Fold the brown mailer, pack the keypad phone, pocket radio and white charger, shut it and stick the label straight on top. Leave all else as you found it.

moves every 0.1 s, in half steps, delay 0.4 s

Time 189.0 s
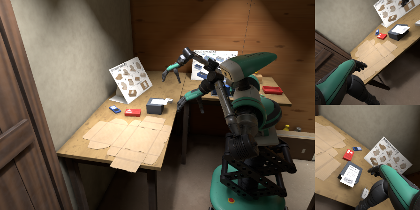C528 R522636596500600500405500531096t515488623i521606624m504606625r487607622l472604602e599625643 L542636490501600500595499469096t515512623i521394624m504394625r488393622l472396602e585640419

hold
R503494499 L503494499e500496500
R503482499e496500495 L503484499e503488499
R503468499e494496490 L503472499501500503500e505474498
R504460497501500503500e498484487 L504462500e503466499
R505452498e500476487 L504454500e485470508
R503450499e501472485 L503450499e472476514
R500462500e503474486 L500460500e485474510
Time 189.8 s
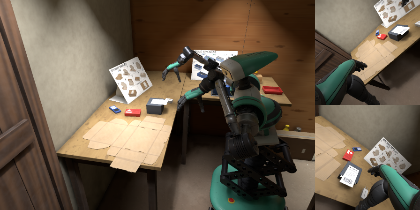C528 R522633596500600500405500531096t515488623i521606624m504606625r487607622l472604602e599625643 L542634490501600500595499469096t515512623i521394624m504394625r487393622l472396602e585639419

R500462500e507468488 L500462500e504462502
R500456500e508462486 L502456501e506456501
R503456499e509460487 L502454501e506454501
R502458501e508460489 L500456500e510452499
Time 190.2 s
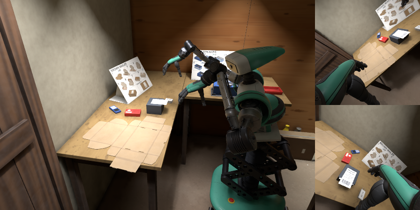C528 R523624595498600500405499531096t515488623i521606624m504606625r487607622l472604602e599620640 L543625490500600500595500469096t515512623i521394624m504394625r488393622l472396602e583633421

R500462500e507466488 L500462500e507460499
R498462499e505466487 L500462500e504462502
R498462499e507466488 L499462502e504462502
R499462502e507466488 L500460500e504462502
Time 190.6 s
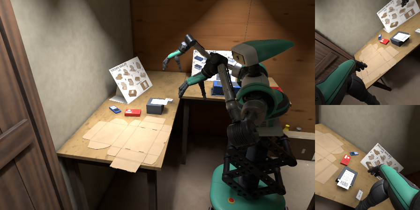C528 R523613595499600500405499531096t515488623i521606624m504606625r487607622l472604602e600612637 L543614490500600500595500469096t515512623i521394624m504394625r488393622l472396602e583625422

R502460501e507464488 L500458500e505460503
R500458500e507462488 L499456502e505456503
R500458500e505462487 L499458502e504456502
R499466502e504468488 L499464502e504464502
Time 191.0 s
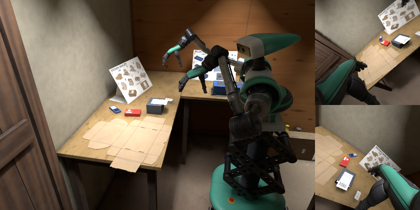C528 R522605595499600500405499531096t515488623i521606624m504606625r487607622l472604602e602605634 L543606490500600500595500469096t515512623i521394624m504394625r488393622l472396602e584616422

R499468502e504472488 L500466500e504466502
R498466499500500500500e503470486 L498464499e504464502
R500464500e501470485 L498464499e503464504
R499468502e501474485 L499466502e504462500
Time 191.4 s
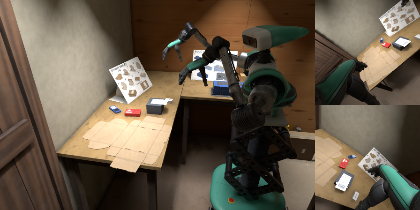C528 R522596596499600500405499531096t515488623i521606624m504606625r487607622l472604602e603596631 L543597490500600500595500469096t515512623i521394624m504394625r488393622l472396602e585607422

R497478501501500498500e502480488 L499476502498500499500e511464497
Re498496487 L499488502
L499498502501500498500
hold
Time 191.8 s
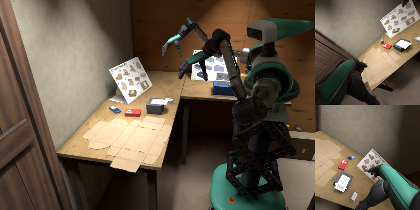C528 R522589596499600500405499531096t515488623i521606624m504606625r487607622l472604602e604590629 L542589490500600500595500469096t515512623i521394624m504394625r488393622l472396602e585600423

L498498499
hold
L503496499
B501503501
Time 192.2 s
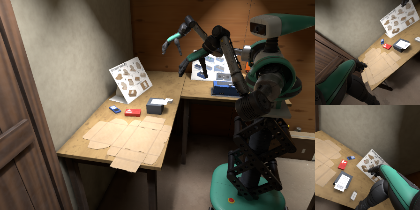C528 R522588596500600500405500531096t515488623i521606624m504606625r487607622l472604602e604588626 L542588490501600500595499469096t515512623i521394624m504394625r487393622l472396602e587595423

B504510503
B509521506
R493500492 B513533509
B517543511
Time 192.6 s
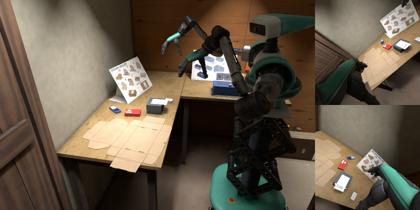C528 R522587596500600500405500531096t515488623i521606624m504606625r487607622l472604602e603588626 L542587490501600500595499469096t515512623i521394624m504394625r488393622l472396602e587595423

B520550513
R497498494500500500500 B523556515
B524560516
B524560517
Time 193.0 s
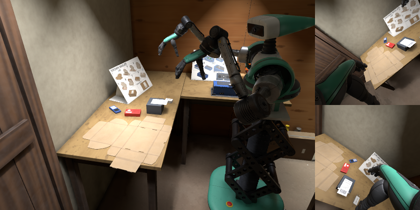C528 R513587585499600500404499529096t515488623i521606624m504606625r487607622l472604602e596588618 L536587480501600499596499471096t515512623i521394624m504394625r488393622l472396602e583595414

B523559517
R503498499 B522556515
B520550513
B517541512
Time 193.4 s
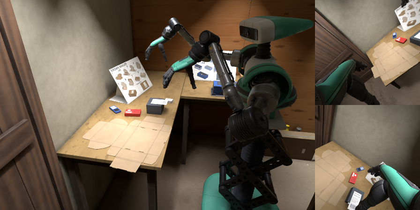C528 R494587558500600500403500524096t515488623i521606624m504606625r487607622l472604602e576588596 L521587453501600500597499475096t515512623i521394624m504394625r488393622l472396602e572595392

B513532509
B508521506
B504510502
hold
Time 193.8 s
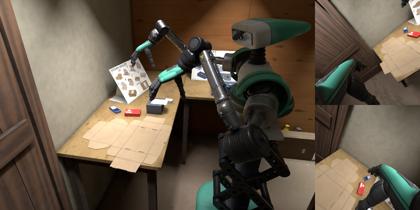C528 R478587533500600500402500520096t515488623i521606624m504606625r487607622l472604602e557588573 L510588430501600500598499479096t515512623i521394624m504394625r487393622l472396602e562595368

hold
hold
hold
hold
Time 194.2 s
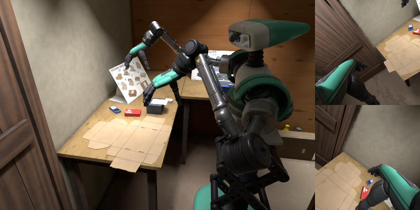C528 R472587522500600500402500519096t515488623i521606624m504606625r487607622l472604602e550588563 L505588419501600500598499481096t515512623i521394624m504394625r488393622l472396602e558595359

hold
hold
hold
hold
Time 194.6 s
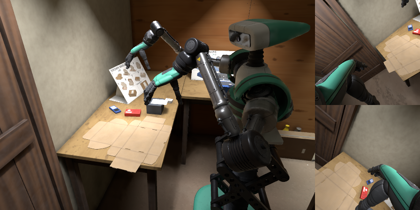C528 R472587523500600500402500519096t515488623i521606624m504606625r487607622l472604602e550588563 L506587420501600500598499481096t515512623i521394624m504394625r488393622l472396602e558595359

Li498500500m500512501r500507501l500501501
Li496500500m500543488r500533498l501518507
Li495500500m501559464r501562474l505549500
Li496500500m502546454r502556453l507563474
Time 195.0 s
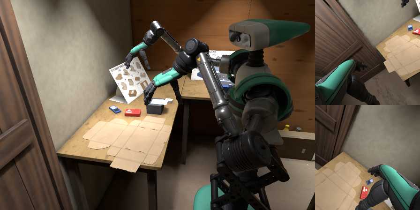C528 R472587523500600500402500519096t515488623i521606624m504606625r487607622l472604602e550588563 L506587420501600500598499481096t515512623i521394624m504394625r488393622l472396602e558595359

Lm502522464r501532449l505545454
Lm501505484r500508469l501518458
Lm501502493r501501488l500501479
Lm500500495r501500496l501500496
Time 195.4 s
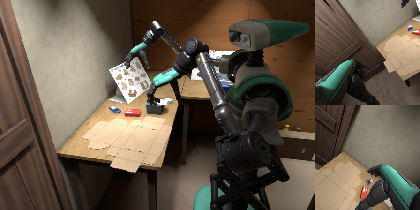C528 R472587523500600500402500519096t515488623i521606624m504606625r487607622l472604602e550588563 L506587420501600500598499481077t515512623i517394624m505445604r490442610l475429608e558595359

R501516507t500505501i500495501m500495500r500495500l500497502 L490516506t500495501i500510501l501500497e506498497
R505550521499500497500t500510501i500490501m500489500r500489500l500492504 L467550519499504497500t500490501i500515501e511500492
R505578532t500511501i500488501m500488500r500488500l500491505 L449578527t500489501i500516497r500500499
R504588539500502496500t500513500i500488500m500488500r500488500l501492504 L441588530499504497500t500489500i500513489
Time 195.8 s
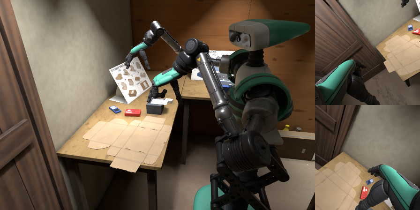C528 R472587523500600500402500519096t515488623i521606624m504606625r487607622l472604602e550588563 L506587420501600500598499481072t515512623i515395624m506457577r490460568l478461562e558595359

R504586539500502496500t500512500i500489500m500488500r500488500l501493503 L440590531498506499500t500489495i501513483
R505586537498502495500t500512500i500489500m500488500r500488500l501491502 L443588530500506500500t500488487i501511486
R506586535t500509500i500496500m500497500r500493500l500492502 L443588530500504500500t500488483i500503492
R506586535499502497500t500502500m500499500r500499500l500497501 L443588530501504498500t501491486i500502498e472548530
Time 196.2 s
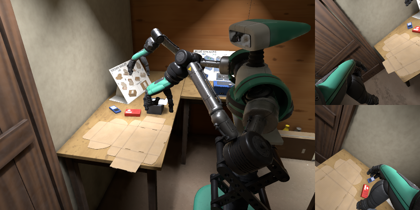C528 R473599527501600500402501519081t515498624i521594626m504595625r488595622l472596606e552595567 L498599424503600499598497479053t515502624i515412623m506456574r490460566l479461559e559596358

R507586538499502497500t500502500i500498500m500499500r500499500l500497500 L443588530499506497500t499497498i500503500
R505586537500502496500t501513499i500492500m500494500l500498500 L441590530t500495502i501508499m500500498r500500498l500499499
R506586535500502496500t500501500i500498500m500497500e532528522 L441590530498504499500t500498499i500501500m500501500r499500500l501500500
R506586535497502496500 L443588530498506499500t500495497i500502499m500500499r500500499
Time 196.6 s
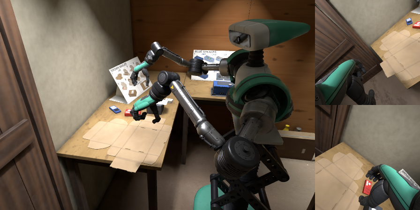C528 R474618535504600499402504520058t515511624i521584626m504585625r488583622l473586609e558605574 L485618430505600499597495475032t516487611i516423607m506456574r490460566l479461559e554603362

R507584538497502496500i500503500 L443588530t500503498i500496501m500500501r500500501l500500501
R507586538 L443590530500504500500t500502499i500498500
R506586535499500497500 L443590530498506499500t501501499i500497501
R506586535500502496500 L443588530498506499500
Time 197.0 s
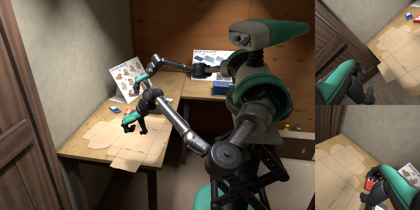C528 R475636543507600499403507522048t516517624i521580626m504581625r488583622l473585609e565613579 L473637437507600498596492472025t516482609i517428607m506457573r490460565l479461559e548613370

R505584537500502496500 L441588530500504500500t500499499
R506584535499502497500 L441588530500504500500
R508586536499502497500e518516505 L443588530498504499500
R508586536499502497500 L443588530498504499500
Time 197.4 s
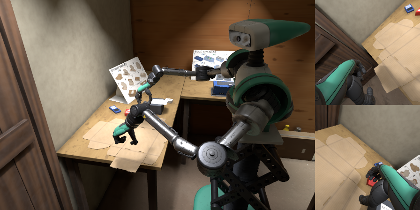C528 R476655551509600497403510522055t515512624i521582626m504582625r488583622l473585609e572619582 L461656443509600497594490468027t516483607i517425607m506456574r490460566l478461560e543621380

R506576531 L446584528499504502500
R504562518501500498500 L462574520499504502500
R502546508 L478560511
R502536501 L491550504
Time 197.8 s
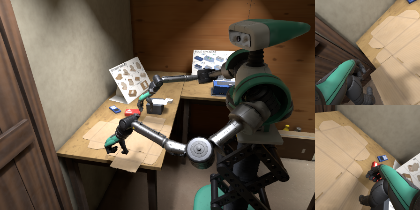C528 R478674559512599497404513524055t515512624i521582626m504582625r488583622l473585609e576624583 L448675449512599496593488465027t516482606i517424608m506456574r490460566l478461560e537626394

R506526497 L503536499
R517514493 L514516494
R525506491 L524502493
R528506490499498497500 L532500488500498500500
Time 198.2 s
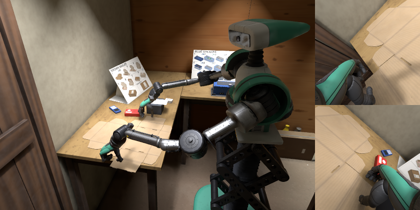C528 R478686562514599497404514524055t515512624i521582626m504582625r488583622l473585609e577627582 L441690453512599495592487463027t516482606i517424608m506456574r490460566l478461560e533628408

R527506487499496497500i500497500 L540500485500496500500e523510449
R533506486499494497500i500496500 L549500481501494498500e527508442
R536506483499494497500 L555500477501494498500
R539506482499494497500i501495500 L558500477500494500500
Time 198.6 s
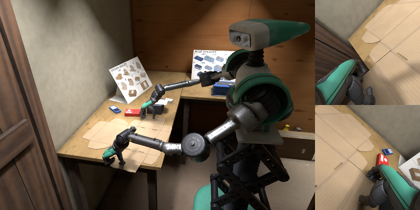C528 R481688561512599497404513524056t515512624i521584625m504582625r488583622l473585609e580629582 L445694452511599495592488463027t516482606i517424608m506456574r490460566l478461560e535630407

R539506482500494496500 L557500478501494498500
R536506483500492496500 L555498477501494498500
R536506483499492497500i500496500 L555500477501494498500
R537506481499494497500 L558500477501494498500
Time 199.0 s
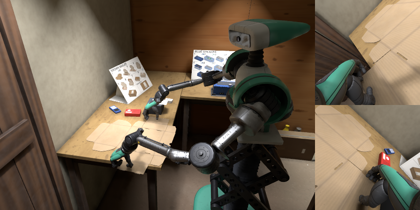C528 R486688558512599497403512521056t515512624i521584625m504582625r488583622l473585609e584629585 L454694448511599496593488466027t516482606i517424608m506456574r490460566l478461560e541632395

R536506483500494496500 L554500479501494498500
R531506485500494496500m500499500 L543500483
R522506489 L529500488500498500500
R512506495499498497500i500498500 L514500496
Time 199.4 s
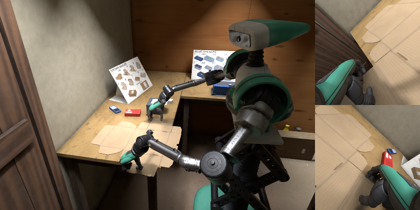C528 R494688555512599498402512515055t515512624i521582625m504582625r488583622l473585609e589628588 L468694443511599496595488471027t516482606i517424608m506456574r490460566l478461560e549633384

hold
hold
R500498500t500495500i500504500m500505500r500504500l500504500 L495492502
R495486502t500489500i500511500m500512500r500510500l500506499 L492482502
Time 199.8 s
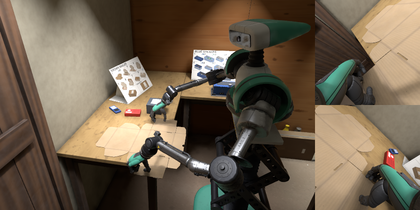C528 R499688552512599499402512513054t515512624i521581625m504582625r488583622l473585609e593628590 L476693439511599497596489474027t516482606i517424608m506456574r490460566l478461560e555632376

R490466501t500484500i500516500m500517500r500515500l500510497e486484504 L487464502
R488450501500498500500t500487500i500515500r500513500l500509496 L493450505
R485464494500484500500l499510496 L522462519502500508500
R482486488498470499500i500503500l499507497 L555484537505500516500e526496478
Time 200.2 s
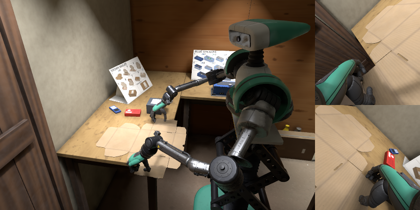C528 R499688552513599498402513512055t515511624i521581625m504582625r488583622l472586610e593628590 L476693440511599497596489474027t516482606i517424608m506456574r490460566l478461560e555632376

R482496483497464501500 L572496543506500519500e534502475
R482498483499462502500 L574498544506502519500e533508481
R481500485499462502500 L573500546507502520500e534514487
R481498485498462504500 L573498546507500520500e533516493
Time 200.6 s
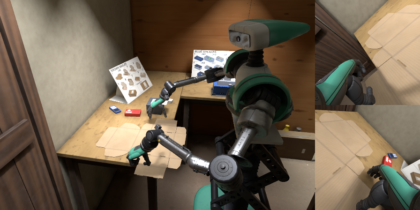C528 R496681551513599499401514504089t515495624i521599625m504599625r488599622l473596607e590625591 L477685443507600498596493474027t516482606i517424608m506456574r490460566l478461560e554630375

R482498483498462504500 L573496546506500519500
R482500483499464502500 L571498545505502521500
R482500483499464502500 L572500543507502522500
R482498483499462502500 L572498543507502520500
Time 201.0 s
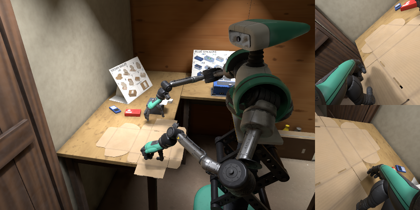C528 R492681548512599502404513476089t515495624i521599625m504599625r488599622l472598606e587625589 L492684452492600502596509473027t516482606i517424608m506456574r490460566l478461560e562631371

R482498483499462502500 L571498545506500519500
R482500483499462502500 L569498544505500521500
R481500485499464502500 L571498545505500521500e536534522
R481498485497464501500 L571500545505502521500e535532523
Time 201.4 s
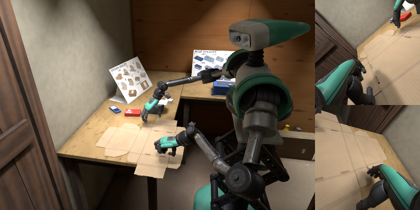C528 R488680544510599504414511451089t515495624i521599625m504599625r488599622l472598606e582625587 L507684462476597507593525473027t516482606i517424608m506456574r490460566l478461560e569636371

R481498485497462501500 L568504543507502520500e539532525
R482500483499462502500 L562512538506500519500e539530525
R482498483498462504500 L543528525504500514500e528520520
R483500484499462502500 L523546512502502508500e517512511
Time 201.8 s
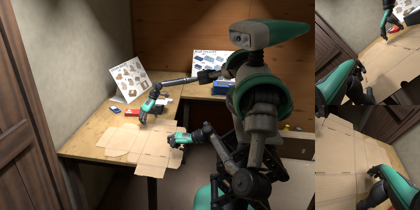C528 R484680541507600506431510429089t515495624i521599625m504599625r488599622l472598606e576625582 L522683472462592511588540474027t516482606i517424608m506456574r490460566l478461560e577644375

R481504485499464502500 L507556504502502505500e508508506
R482508483499466502500 L497552501
R486520488499474502500 L480534503501500503500
R492532494502482501500 L462516507
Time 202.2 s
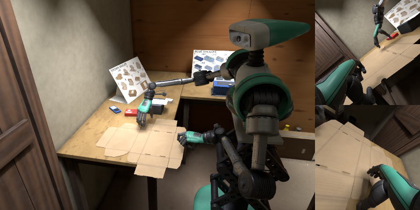C528 R480680538504600506454507412089t515495624i521599625m504599625r488599622l472598606e568624575 L532687479451586514583551476027t516482606i517424608m506456574r490460566l478461560e585650380

R496540498 L454502509
R500536500500498500500 L457494509
R502524501 L469480506
L485464503499500497500
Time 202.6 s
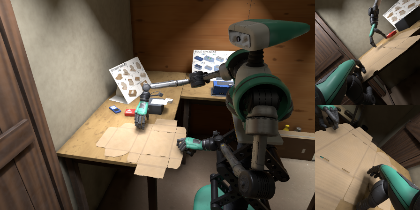C528 R476684535502600506474507404089t515495624i521599625m504599625r488599622l472598606e560623567 L530696479449585515581553476027t516482606i517424608m506456574r490460566l478461560e585652382

L491444500498500495500t501500500e483492493
L490430501498500492500e478490495
Rm500502502 L483428502497500489500e477494501
L478430504497500489500e473498508
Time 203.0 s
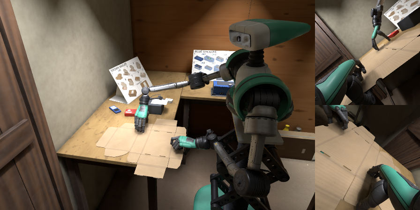C528 R476688534501600505477505403088t515495624i521599625m504598624r488599622l472598606e559624563 L522694481449585515581553476027t516482606i517424608m506456574r490460566l478461560e582652385

L477434506498500492500t500499500e470500513
Rm500503502 L472434505498500492500
Rm500503501 L464436508496500491500
L457438509496500491500
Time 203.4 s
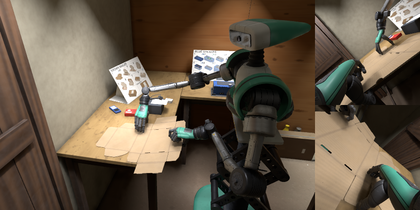C528 R476688534500600505477504403088t515495624i521599625m504598625r488599622l472598606e559624563 L520680481455588514584547475027t517482606i517424608m506456574r490460566l478461560e578651384

Ri500499500m500504501 L451438510497500489500t499499500
L449440511497498489500
L444446511498498492500e447490540
Rm500505501 L439452512498500492500t500498499e446484537
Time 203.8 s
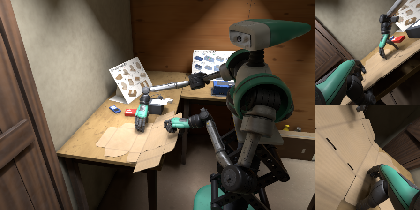C528 R476688534500600504476504403088t515495624i521599625m504598625r488599622l472598606e559624563 L514666483461591511587541473027t517482607i517424608m506456574r490460566l478461560e571651387

L434456512498500492500t500498499e448484538
L434460512498500492500
L436468513499500493500
Rm500506501 L436474513498500495500
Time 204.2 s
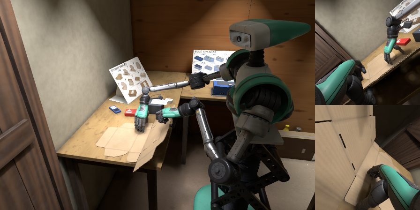C528 R476688534500600504476504403089t515495624i521599625m504598625r488599622l472598606e559624563 L504654485467594509590535473027t516482607i517424608m506456574r490460566l478461560e561650395

L439480512
Ri500498501m500506500 L440482511499500497500
L440486511500500496500
Rm500506500 L447492510499500497500
